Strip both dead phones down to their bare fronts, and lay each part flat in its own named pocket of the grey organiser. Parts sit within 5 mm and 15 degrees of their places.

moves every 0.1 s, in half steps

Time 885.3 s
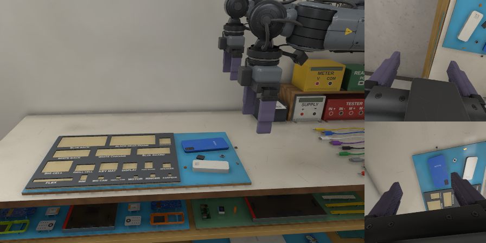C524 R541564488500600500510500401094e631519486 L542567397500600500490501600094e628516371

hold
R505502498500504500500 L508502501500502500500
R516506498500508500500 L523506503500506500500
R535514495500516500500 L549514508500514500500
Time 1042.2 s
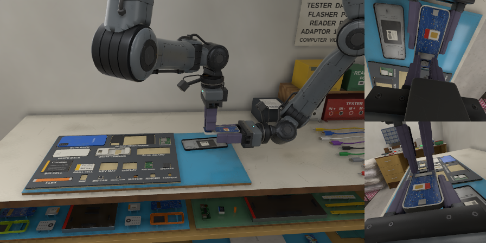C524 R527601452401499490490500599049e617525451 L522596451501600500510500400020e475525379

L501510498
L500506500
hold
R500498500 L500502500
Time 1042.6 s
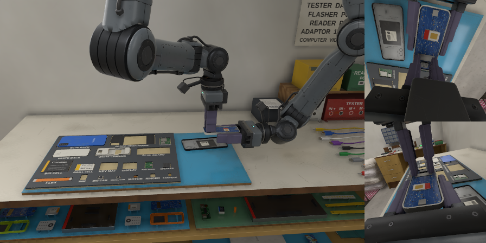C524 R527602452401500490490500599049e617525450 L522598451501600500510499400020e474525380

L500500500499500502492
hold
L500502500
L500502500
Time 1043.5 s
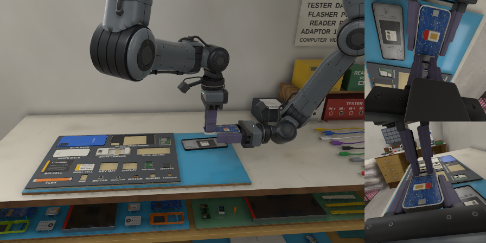C524 R527601452401500490490500599049e617525450 L522598451500600499510499400014e474525381

hold
L500496500501500498500
L500490500
L500482500
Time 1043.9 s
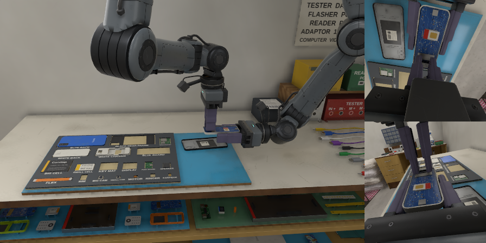C524 R527601452401499490490500599049e617525451 L522596451501600500510500400014e475525380

L497478497501500498500
L483484488
L464496476
L444514463
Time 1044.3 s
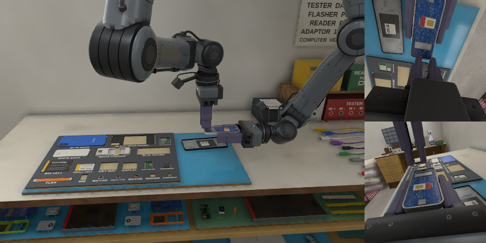C524 R527601452401500490490500599049e617525451 L517594447502600500510500400014e476524374

L429528452
L423542452
L424552453
L428556454
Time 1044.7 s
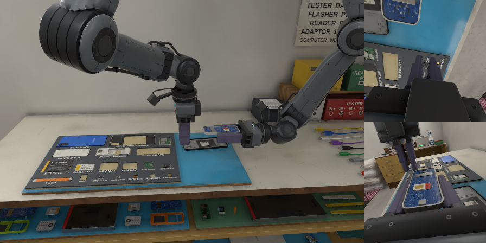C524 R527601452401500490490500599049e617525450 L502602438502600500510500400014e460518367

L430556455
L429556452
L432554456
L444548463
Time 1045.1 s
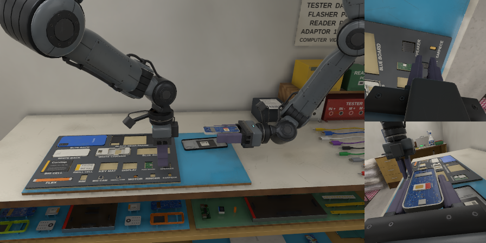C524 R527601452401499490490500599049e617525451 L485616427502600500510500400014e448511365

L461540475
L480528485
L494516493
L498506499
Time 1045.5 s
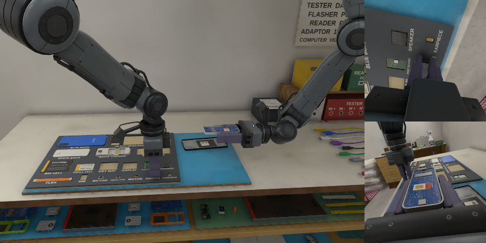C524 R527601452401500490490500599049e617525451 L481621424502600500510500400014e446510364

hold
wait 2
L502502501
hold
L500504500
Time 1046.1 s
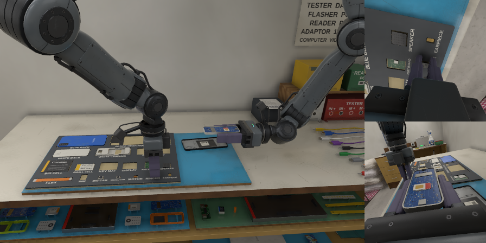C524 R527601452401499490490500599049e617525451 L482621424502600500510500400014e446510365

L500504500499500502506
L500504500
hold
hold
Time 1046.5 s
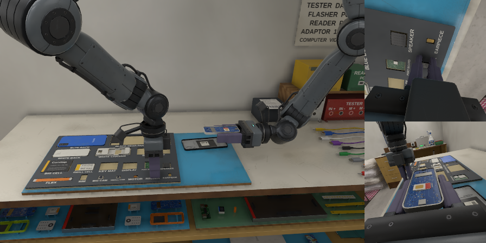C524 R527601452401499490490500599049e617525451 L481622424501600499510499400014e446510365

hold
hold
hold
hold
L502488501500498500500
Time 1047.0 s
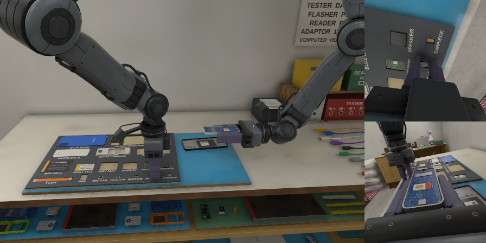C524 R527601452401499490490500599049e617525451 L481622424501600499510499400020e446510365

L506476502500496500500
L515470506497488501500
L526470511496478505504
L538468514493470506500
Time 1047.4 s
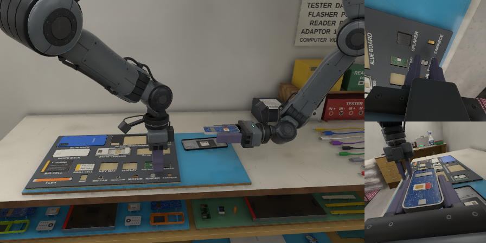C524 R527601452401499490490500599049e617525451 L485616425500600498519498402020e448511363

L541466515493466506500
L542464518493464506500
L542464518493462506500
L542466518491462507500
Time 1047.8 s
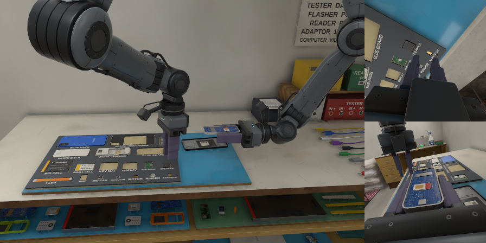C524 R527601452401499490490500599049e617525451 L494608429497600493545495411024e461516361

L545466517491464507500
L545464517492464508500
L542464518492464508500
L544466519493464506500
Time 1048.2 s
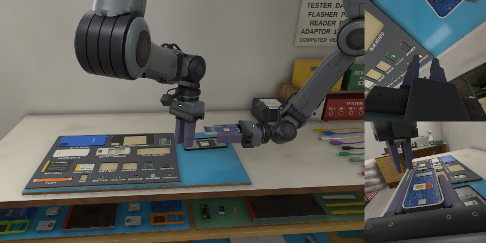C524 R527601452401499490490500599049e617525451 L503600433494599485568493427024e476520362

L545470517493464506500
L545478517492464508500
L544486519493464506500
L546494520493464506500
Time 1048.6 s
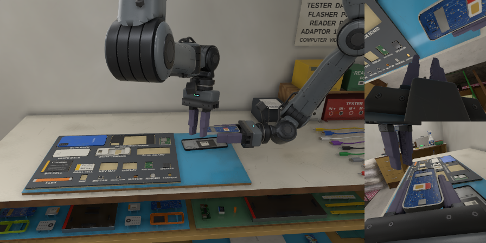C524 R527601452401499490490500599049e617525451 L513595437495598479586493450024e485523367

L544498519493462506500
L544498519493462506500
L545496517491464505500
L547496518491464505500
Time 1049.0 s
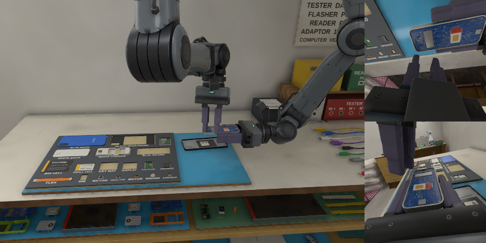C524 R527601452401499490490500599049e617525451 L523594441497596472597496476024e492525374

L547498518492464508500
L544498519493466506500
L540498517493468506500
L532498511496476505500
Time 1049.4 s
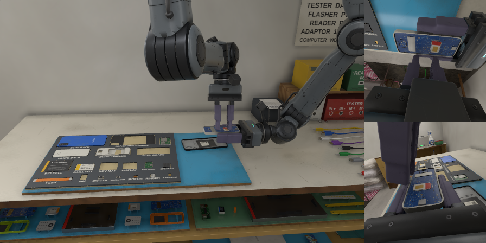C524 R527601452401499490490500599049e617525451 L533594444501594466600500502024e498526381

L518498508499484502500
L507500503
hold
L500500500500500500500
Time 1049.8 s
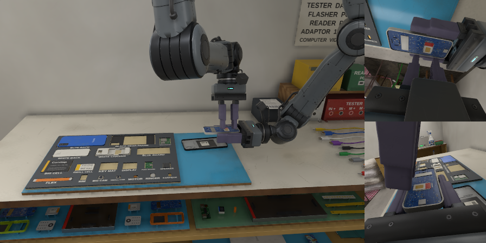C524 R527601452401499490490500599049e617525451 L536594446502594466600501510024e500526382

hold
L500502500
L499508502
L500512504
L501510503
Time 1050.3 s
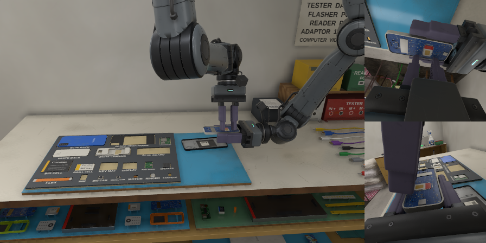C524 R527601452401499490490500599049e617525451 L536596446502594466600501510024e500526383

L500508500
L500506500
L500504500
hold
L500502500
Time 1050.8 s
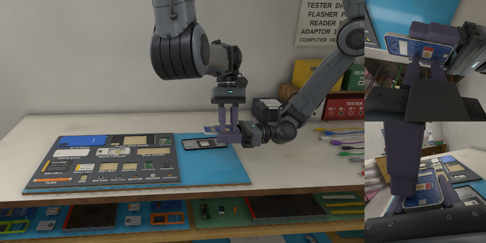C524 R527601452401500490490500599049e617525451 L536597446502594466600501510024e500526384

hold
hold
L500502500500500500490
hold
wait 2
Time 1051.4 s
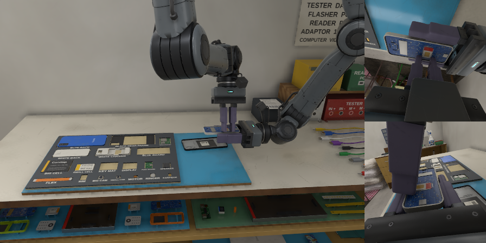C524 R527601452401499490490500599049e617525451 L536597446502594466600501510015e500526384

L500502500500500500497
hold
hold
L500502500500500500493
L500502500500500500493
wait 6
R500500500 L500500500
hold
hold
hold
hold
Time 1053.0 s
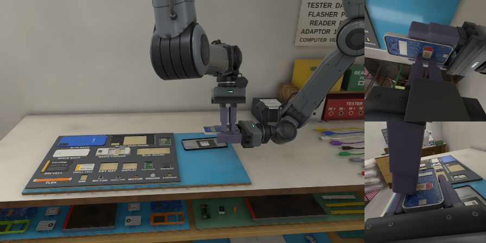C524 R527601452401499490490500599049e617525451 L536597446502594466600501510014e500526384

L500498500
L500494500
L500492500
L500494500
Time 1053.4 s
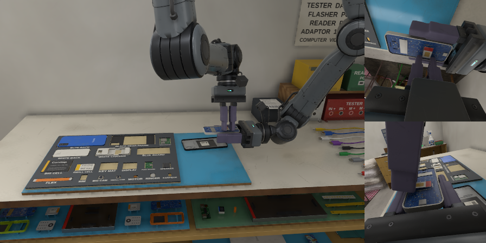C524 R527601452401499490490500599049e617525451 L536596446502594466600501510014e500526383

hold
hold
L498490499503500499500
L494482498
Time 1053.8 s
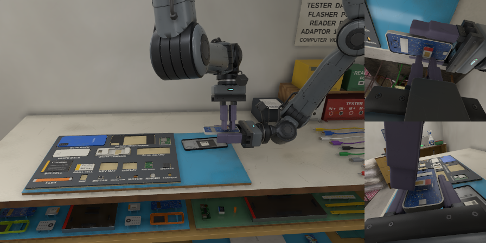C524 R527601452401500490490500599049e617525451 L536594446503594467600501510014e499526383

L473486491
L450494485
L423500476498500499500
L404506470496500500500
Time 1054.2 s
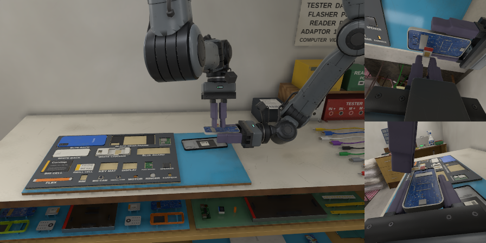C524 R527601452401500490490500599049e617525451 L525593443503594466600500510014e497525376

L396512469494500499500
L396518469494500499500
L399522468496500500500
L397528467495500502500
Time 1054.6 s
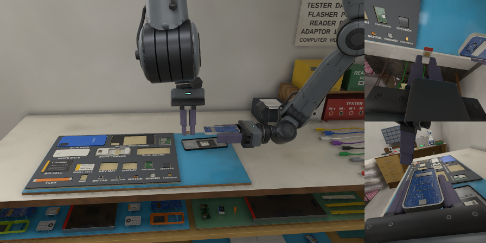C524 R527601452401500490490500599049e617525451 L503596436504593463599499510014e495523369

L396530469495500502500
L396530469494502499500
L398528470494502499509
L398528470496500500500
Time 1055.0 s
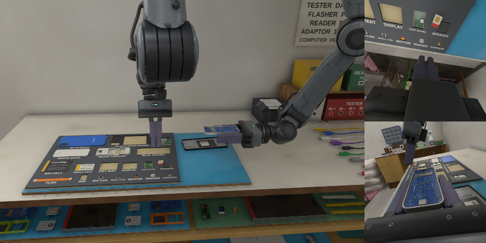C524 R527601452401500490490500599049e617525451 L483602430505591459600499510005e493523368

L398530470496500500500
L399530468495500502500
L398528470495500502500
L398528470496500500500
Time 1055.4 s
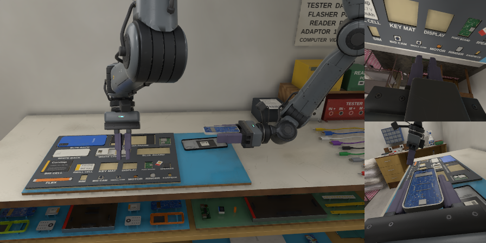C524 R527601452401500490490500599049e617525451 L457609422505589455600500510014e488524371

L397528471496500500500
L401528471496500500500
L415528475496500500500
L437526480
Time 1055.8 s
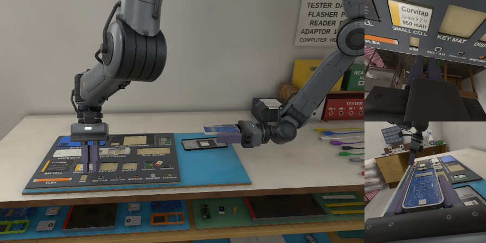C524 R527601452401500490490500599049e617525451 L438615417505588452599500510014e478525377

L465520490
L486514496
hold
L500502500
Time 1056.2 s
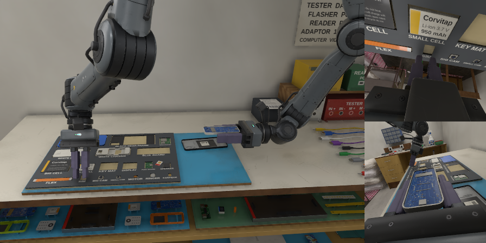C524 R527601452401499490490500599049e617525451 L431619415505587451599500510014e475525379

hold
hold
L502488501500502500500
L506480502500506500500
